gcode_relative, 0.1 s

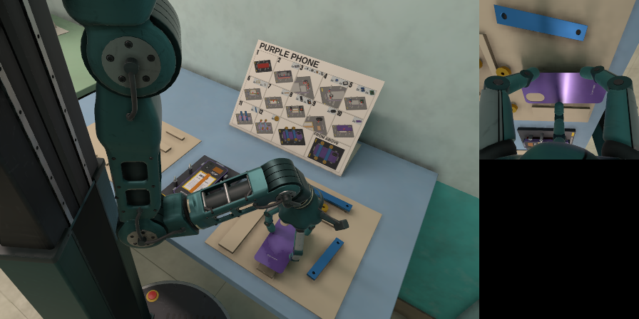R 352 78 51, 0 0 -100, -86 -52 0, 79, tips 0 -45 152, 41 23 152, -44 26 152. Base. Camera 212 -382 719, 0 73 -68, 100 5 6

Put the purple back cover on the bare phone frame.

G91 G1 X8.5 Y0.4 Z17.0 A-0.4 B-2.2 C6.5 S63.9
